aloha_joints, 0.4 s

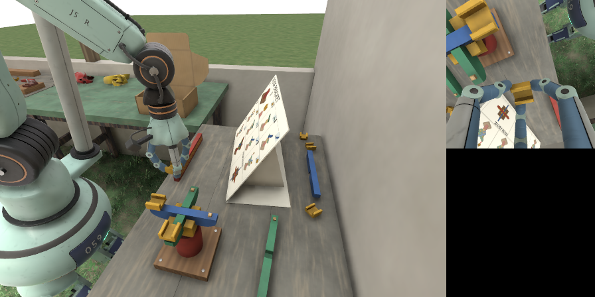R joints -23 -8 130 -6 48 -102, 273 114 165, 0 -1 -100, -62 78 -1, 34, tips 0 -25 146, 22 13 146, -21 12 146. Torso joints 204. Base. Camera 513 -277 527, -22 79 -57, 97 25 -3
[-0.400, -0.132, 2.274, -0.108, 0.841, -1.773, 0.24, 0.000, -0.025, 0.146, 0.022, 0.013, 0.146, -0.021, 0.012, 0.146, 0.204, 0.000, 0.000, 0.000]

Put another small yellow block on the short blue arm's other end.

[-0.156, -0.060, 2.047, -0.066, 0.983, -2.145, 0.13, 0.000, -0.018, 0.143, 0.014, 0.007, 0.143, -0.012, 0.007, 0.142, 0.204, 0.000, 0.000, 0.000]
